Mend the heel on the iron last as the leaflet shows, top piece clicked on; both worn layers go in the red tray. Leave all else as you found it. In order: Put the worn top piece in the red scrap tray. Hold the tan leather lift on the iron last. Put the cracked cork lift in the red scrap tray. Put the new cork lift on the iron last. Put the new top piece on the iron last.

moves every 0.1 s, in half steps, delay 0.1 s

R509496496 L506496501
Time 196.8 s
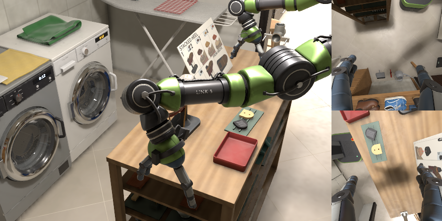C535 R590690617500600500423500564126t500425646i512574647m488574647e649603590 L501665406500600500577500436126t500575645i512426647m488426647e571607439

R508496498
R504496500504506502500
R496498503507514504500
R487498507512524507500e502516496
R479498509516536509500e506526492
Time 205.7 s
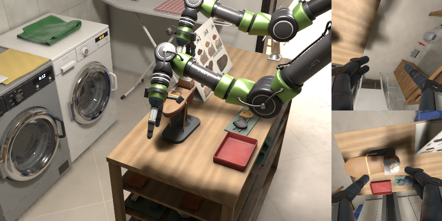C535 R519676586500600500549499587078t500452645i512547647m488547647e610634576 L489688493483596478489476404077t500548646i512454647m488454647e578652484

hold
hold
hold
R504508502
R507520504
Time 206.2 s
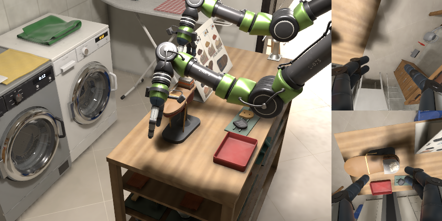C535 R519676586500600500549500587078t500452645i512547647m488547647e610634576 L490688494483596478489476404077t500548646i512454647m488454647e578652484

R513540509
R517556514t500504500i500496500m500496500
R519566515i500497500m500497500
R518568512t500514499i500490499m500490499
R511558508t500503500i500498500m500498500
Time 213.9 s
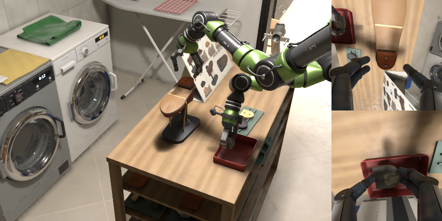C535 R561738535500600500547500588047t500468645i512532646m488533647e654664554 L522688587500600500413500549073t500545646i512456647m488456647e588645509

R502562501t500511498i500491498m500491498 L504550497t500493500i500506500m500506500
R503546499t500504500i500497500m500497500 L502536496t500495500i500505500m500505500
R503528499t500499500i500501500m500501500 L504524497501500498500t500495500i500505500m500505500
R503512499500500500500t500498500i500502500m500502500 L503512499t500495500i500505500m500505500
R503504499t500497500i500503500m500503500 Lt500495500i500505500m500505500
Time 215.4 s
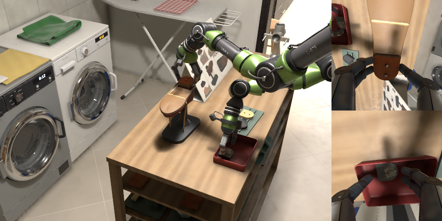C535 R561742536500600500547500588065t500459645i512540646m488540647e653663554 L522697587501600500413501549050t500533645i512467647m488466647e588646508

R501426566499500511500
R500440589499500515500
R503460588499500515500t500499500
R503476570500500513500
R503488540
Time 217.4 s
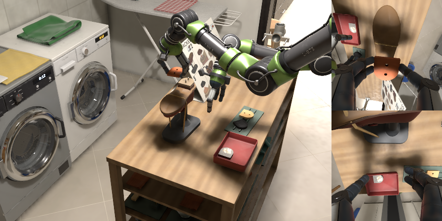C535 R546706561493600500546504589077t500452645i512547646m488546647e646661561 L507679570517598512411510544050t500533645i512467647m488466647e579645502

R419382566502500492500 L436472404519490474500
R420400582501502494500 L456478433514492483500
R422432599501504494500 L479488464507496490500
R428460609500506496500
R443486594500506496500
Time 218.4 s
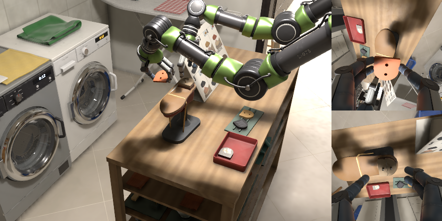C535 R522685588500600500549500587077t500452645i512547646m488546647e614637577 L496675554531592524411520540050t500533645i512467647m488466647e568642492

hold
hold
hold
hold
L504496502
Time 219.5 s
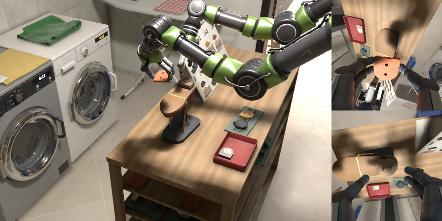C535 R522685588500600500549500587077t500452645i512547646m488546647e614637577 L496675555531592524411520540050t500533645i512467647m488466647e568642492

R504540500500502500500i500497500m500498500
R505554503i500497500m500497500
R504556502t500504500i500497500m500497500
R504550502i500497500m500497500
R503536499t500505500i500495500m500495500
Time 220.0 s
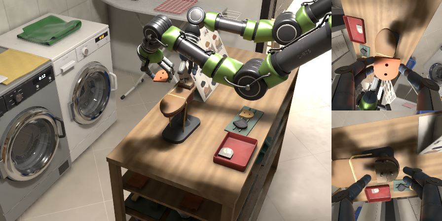C535 R523695589500600500550500587069t500457645i512543646m488543647e614638577 L496675555531592524411520540050t500533645i512467647m488466647e568642492

R503524499t500505500i500495500m500495500
R504514500t500505500i500495500m500495500
Rt500505500i500495500m500495500
R504500500t500505500i500495500m500495500
Rt500505500i500495500m500495500
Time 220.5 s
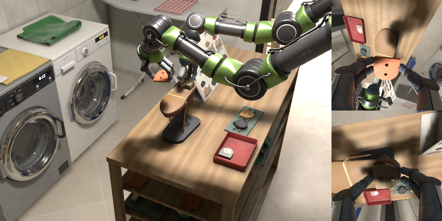C535 R523699589500600500550500587056t500464645i512536646m488537647e614637577 L496675555531592524411520540050t500533645i512467647m488466647e568642492

Rt500500501i500495500m500495500
Rt500501500i500499500m500499500
Rt500506499i500497500m500497500
Rt500511497i500495499m500495499
Rt500513497i500492498m500492498
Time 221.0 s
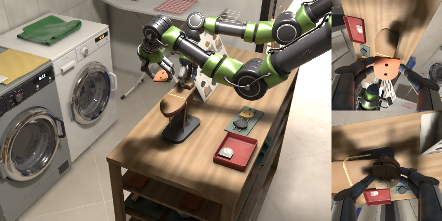C535 R523699589500600500550500587052t500465646i512534647m488535647e614638577 L496675555531592524411520540050t500533645i512467647m488466647e568642492

hold
Ri500491498m500491498
Ri500491499
hold
hold
R504496500
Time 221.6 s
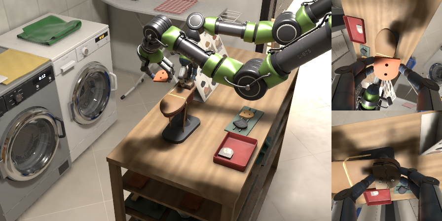C535 R523699589500600500550500587050t500466645i512534646m488534646e614638577 L496675555531592524411520540050t500533645i512467647m488466647e568642492

hold
hold
R504498500
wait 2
R504494500
R504488500
R504480500
R504472500
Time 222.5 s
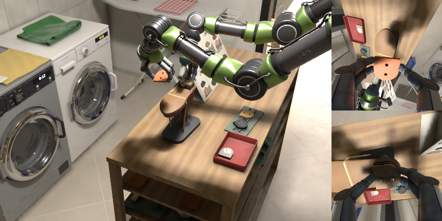C535 R523698589500600500550500587050t500466645i512534646m488534646e614638577 L496675555531592524411520540050t500533645i512467647m488466647e568642492

R506462501
R507452499
R512442491498500499500
R521438477
R539450448499498497500
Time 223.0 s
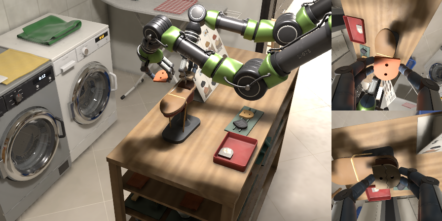C535 R523690588500600500550500587050t500466645i512534647m488534646e615638577 L496675555531592524411520540050t500533645i512467647m488466647e568642492

R559472423501498498500
R579506404501496498500
R589534398
R594560401
R593576407
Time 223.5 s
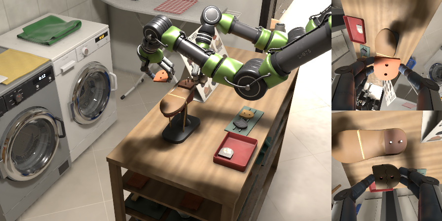C535 R537688572501600501548499588050t500466645i512534647m488534646e626649569 L496675555531592524411520540050t500533645i512467647m488466647e568642492

R593590416
R591596424
R591602428
R592602429
R594602430497498501500
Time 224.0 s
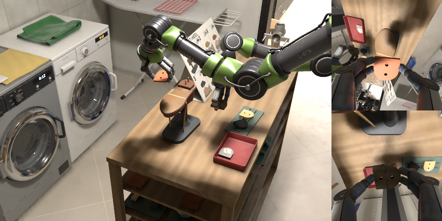C535 R555708555501600501548499588050t500466645i512534647m488534646e647661560 L496675555531592524411520540050t500533645i512467647m488466647e567642492

R594600430
R593596432
R588590438
R574572451499500502500
R555552466
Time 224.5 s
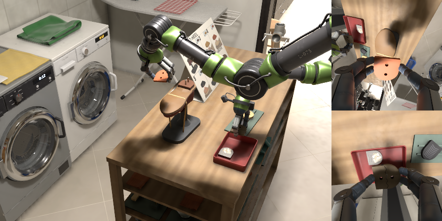C535 R574728541501600500547500588050t500466645i512534647m488534646e666666556 L496675555531592524411520540050t500533645i512467647m488466647e567642493

R531528480
hold
hold
R503500499
Lt500490499i500509498m500510498
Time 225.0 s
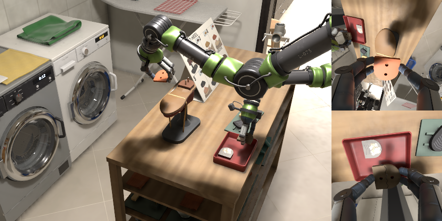C535 R579733537500600499547500588050t500466645i512534647m488534646e673667556 L496675555531592524411520540050t500533645i512467647m488466647e567642493

hold
hold
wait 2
R500500500
hold
hold
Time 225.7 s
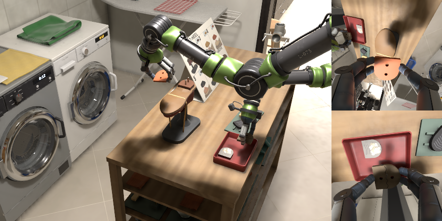C535 R579733537500600499547500588050t500466645i512534647m488534646e673667555 L496675555531592524411520540050t500534646i512467646m488467646e567642493

hold
R504512500
R505528498
R507552499
R507568499502500501500
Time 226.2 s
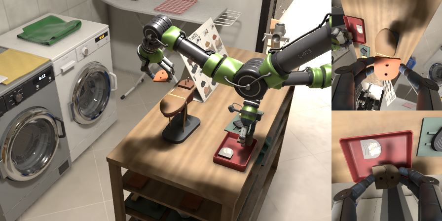C535 R579736537500600499547500588050t500466645i512534647m488534646e673667555 L496675555531592524411520540050t500534646i512467646m488467646e567642493

R506570501
R504562500t500508499i500493499m500493500
R503544499t500503500i500498500m500498500
R503528499t500499500i500501500m500501500
Rt500498500i500502500m500502500
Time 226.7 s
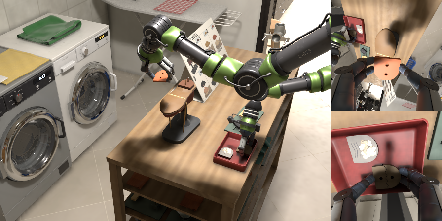C535 R579749537500600500547500588052t500466645i512534647m488535647e671667555 L496675555531592524411520540050t500534646i512467646m488467646e567642493

Rt500497500i500503500m500503500
Rt500496500i500504500m500504500
Rt500495500i500505500m500505500
Rm500503500
Rt500497500m500502500
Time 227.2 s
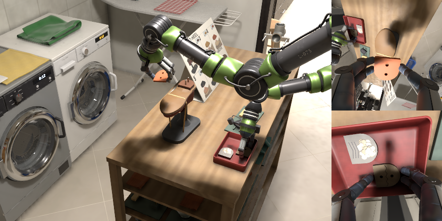C535 R579750537500600500547500588062t500460645i512539647m488539647e670667555 L496675555531592524411520540050t500534646i512467646m488467646e567642493

R503494499
R503482499
R502464501
R502442501500498500500
R502430505502492501500t500493500i500507500m500507500
R502428513504482502500
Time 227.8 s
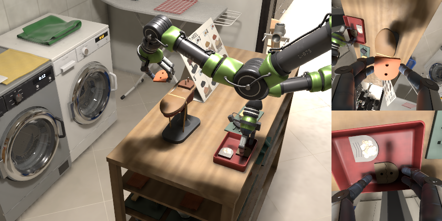C535 R579745537500600500547500588065t500459645i512540647m488540647e672667555 L496675555531592524411520540050t500534646i512467646m488467646e567642493

R506440523507466504500
R509456534512450504500
R510470544515438506500
R512480550517432507500
R511486551517430507500
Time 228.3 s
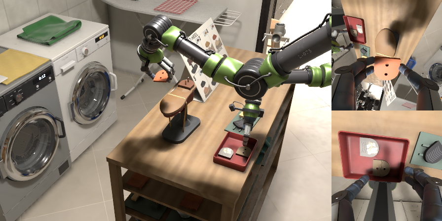C535 R580734543496600505523496597078t500452645i512547647m488547647e673667556 L496675555531592524411520540050t500534646i512467646m488467646e567642493

R513490552517430507500
R513494552517430507500
R513496552517430507500
R513498552517428507500
R512498554517428507500
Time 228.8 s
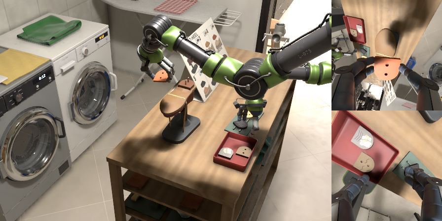C535 R582732554486598513474484595078t500452645i512547647m488547647e672667556 L496675555531592524411520540050t500534646i512467646m488467646e567642493

R512500554517428507500
R512500554515430506500
R511500556516430504500
R511500556516430504500
R513502557517430502500
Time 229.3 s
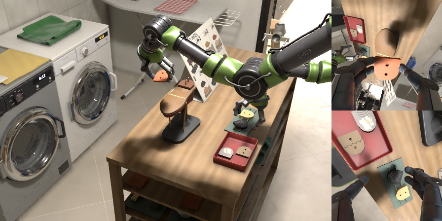C535 R584732565474596513432472568078t500452645i512547647m488547647e672667557 L496675555531592524411520540050t500534646i512467646m488467646e567642493

R514502555517428502500
R516502554516428500500
R516502551515428497500
R516502551514430491500
R516502551513430489500
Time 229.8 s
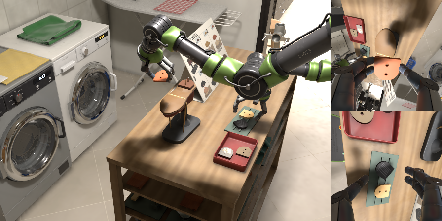C535 R586732577467594508409466522078t500452645i512547647m488547647e673667557 L496675555531592524411520540050t500534646i512467646m488467646e567642493

R515500553513430484500
R516502554512430482500
R517502552510430481500
R518502551510430478500
R518502551508430477500
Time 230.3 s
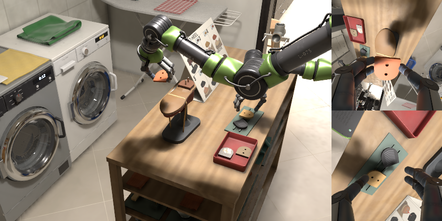C535 R589733588475597501407476472078t500452645i512547647m488547647e670667559 L496675555531592524411520540050t500534646i512467646m488467646e567642493

R516502550509432475500
R516504550509434475500
R517504545510436478500
R513504539509444480500
R512502529506456485500
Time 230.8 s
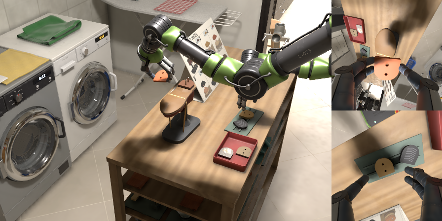C535 R593734598492600498429493430078t500452645i512547647m488547647e666666560 L496675555531592524411520540050t500534646i512467646m488467646e567642493

R508500518506472489500
R506500510503486495500
hold
hold
hold
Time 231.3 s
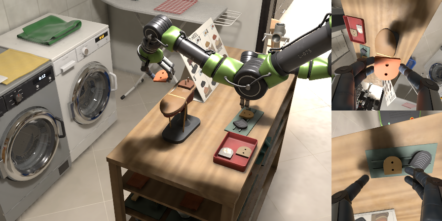C535 R594734603500600500445500416078t500452645i512547647m488547647e666666560 L496675555531592524411520540050t500534646i512467646m488467646e567642493

R497508494t500505500i500496500m500496500
R493518487t500504500i500498500m500498500
R488536480t500507500i500495500m500495500
R485548478501498503500t500502500i500499500m500499500
R487552482t500506500i500495500m500495500
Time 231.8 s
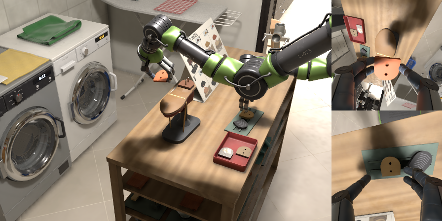C535 R593738601500600500445500416070t500457645i512544647m488544647e665666560 L496675555531592524411520540050t500534646i512467646m488467646e567642493

R492548489t500504500
R497538494t500505500i500495500m500495500
R501526498t500505500i500495500m500495500
R503514499t500505500i500495500m500495500
Rt500505500i500495500m500495500
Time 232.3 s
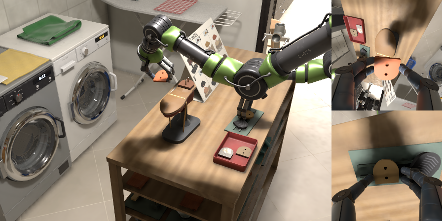C535 R591747599500600500446500416058t500463645i512538647m488538647e662665561 L496675555531592524411520540050t500534646i512467646m488467646e567642493

Rt500505500i500495500m500495500
Rt500500501i500499500m500495500
Rt500503500i500498500m500498500
Rt500507499i500495499m500496499
Rt500512497i500492498m500493498
hold
Rt500512498i500491499m500491499
hold
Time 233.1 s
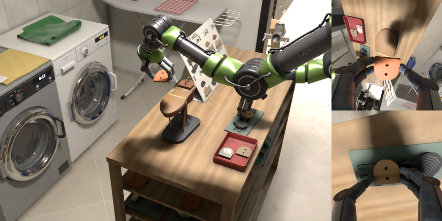C535 R591747599499600500446500416052t500466645i512535646m488535646e661665561 L496675555531592524411520540050t500534646i512467646m488467646e567642493

hold
R501490498
R501476498
R495450497500496500500
R484426496500490500500
R461408493500476500500
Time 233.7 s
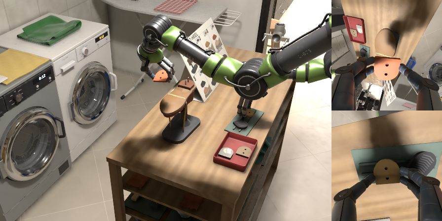C535 R590743599499600500447500415051t500466645i512535647m488535647e662666561 L496675555531592524411520540050t500534646i512467646m488467646e567642493

R438396489498462499500
R414390483498450499500
R402386479500442500500
R396384478500438500500 Lt500488498i500508499m500508499
R397382476502436501500
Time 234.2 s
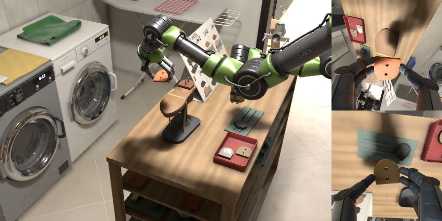C535 R575721596500600500475500403051t500466645i512535647m488535647e657664561 L496675555531592524411520540050t500534646i512467646m488467646e567642493

R397382476503436499500
R398382475502434501500
R395386475502434501500
R393392472502432501500
R390406468502430501500
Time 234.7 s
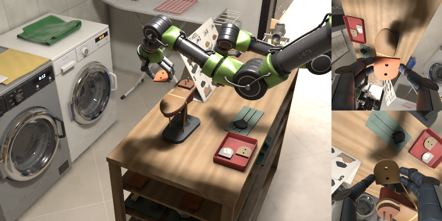C535 R553697591500600501521501402051t500466645i512535647m488535647e643660561 L496675555531592524411520540050t500533646i512467647m488466647e568642493

R388422463502428501500
R388446458500428500500
R388466456499428502500
R391484453497430501500
R399496451497434501500
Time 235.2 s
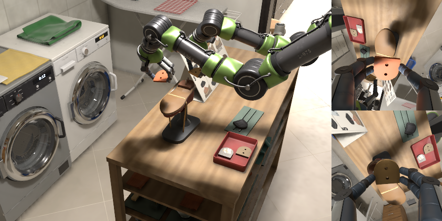C535 R529684583501600501567501426051t500466645i512535647m488535647e626651561 L496675555531592524411520540050t500533646i512467647m488466647e568642492

R422502460497448501500
R445504471496462503500
R472502485
L504498500
R501500498499498502500
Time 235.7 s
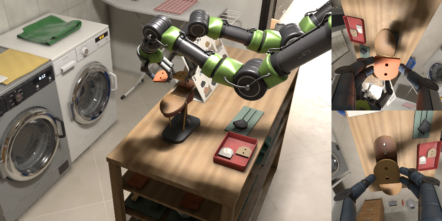C535 R515685576500600500586500450051t500466645i512535647m488535647e616642561 L496675555531592524411520540050t500533646i512467647m488466647e568642492

hold
hold
hold
R509500509
R515504519
R524508536
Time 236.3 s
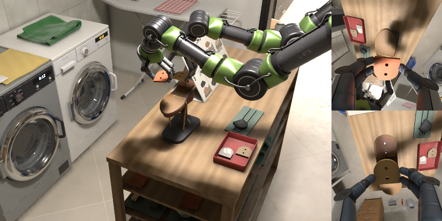C535 R515685576500600500587500450051t500466645i512535647m488535647e616642561 L496675555531592524411520540050t500533646i512467647m488466647e568642492

R533514549
R534518550500498500500
R530520546
R522522530
R514524517
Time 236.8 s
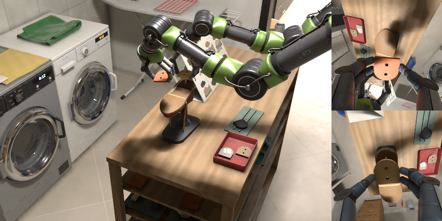C535 R520688585500600500587500451051t500466645i512535647m488535647e620646564 L496675555531592524411520540050t500533646i512467647m488466647e568642492

R506520506
R504514502
R503506499
hold
hold
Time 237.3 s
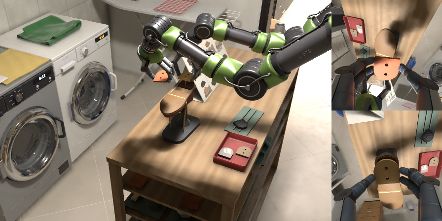C535 R521692587500600500587500451051t500466645i512535647m488535647e622647565 L496675555531592524411520540050t500533646i512467647m488466647e568642492

hold
hold
R503502499
R503508499
R503510499
R504512500
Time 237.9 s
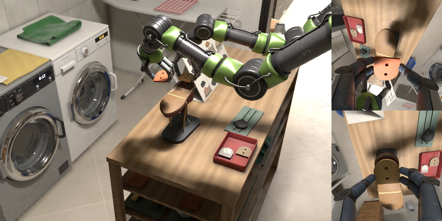C535 R521693587500600500587500451051t500466645i512535647m488535647e622647565 L496675555531592524411520540050t500533646i512467647m488466647e568642492

R504512500
R504512500
R503512499
R503512499
R503512499
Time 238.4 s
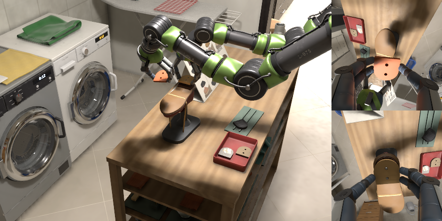C535 R521696587500600500587500451051t500466645i512535647m488535647e622647565 L496675555531592524411520540050t500533646i512467647m488466647e568642492

R503512499
R503512499
R502510501
hold
hold
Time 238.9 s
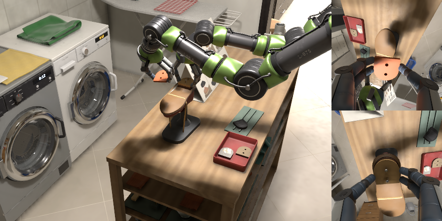C535 R521698587500600500587500451051t500466645i512535647m488535647e623648565 L496675555531592524411520540050t500533646i512467647m488466647e568642492

R504500500
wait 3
Rt500508499i500493499m500493499
Rt500503500i500498500m500498500
Rt500499500i500501500m500501500
Rt500498500i500502500m500502500
Rt500497500i500503500m500503500
Rt500496500i500505500m500505500
Rt500495500m500504500
Ri500502500
